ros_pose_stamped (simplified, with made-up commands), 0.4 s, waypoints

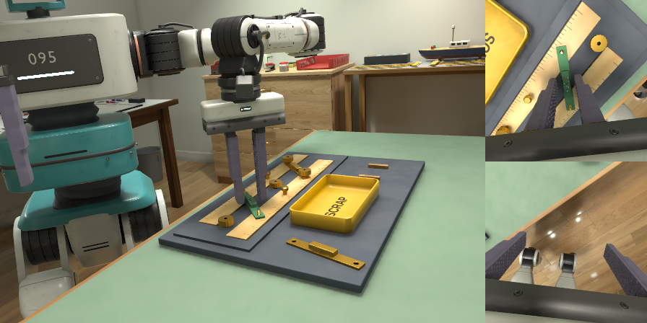R 484 -66 170, 0 0 -100, 0 -100 0, 128. L 384 312 44, 0 0 -100, -5 -100 0, 28. Base. Camera 1011 135 307, -92 25 -30, 29 95 -10
right_pose: {position: {x: 0.4842, y: -0.0663, z: 0.1702}, orientation: {x: -1.000, y: 0.000, z: 0.000, w: 0.000}}
right_gripper: {position: 0.1280}
left_pose: {position: {x: 0.3838, y: 0.3123, z: 0.0438}, orientation: {x: 1.000, y: -0.026, z: -0.002, w: 0.001}}
left_gripper: {position: 0.0282}
base: {forward: 0.0000, left: 0.0000, turn_left: 0.000}

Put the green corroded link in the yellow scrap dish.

right_pose: {position: {x: 0.4841, y: -0.0666, z: 0.1697}, orientation: {x: -1.000, y: 0.000, z: 0.000, w: 0.000}}
left_pose: {position: {x: 0.3838, y: 0.3123, z: 0.0403}, orientation: {x: 1.000, y: -0.026, z: -0.002, w: 0.000}}
left_gripper: {position: 0.0002}
base: {forward: -0.0001, left: 0.0000, turn_left: 0.000}
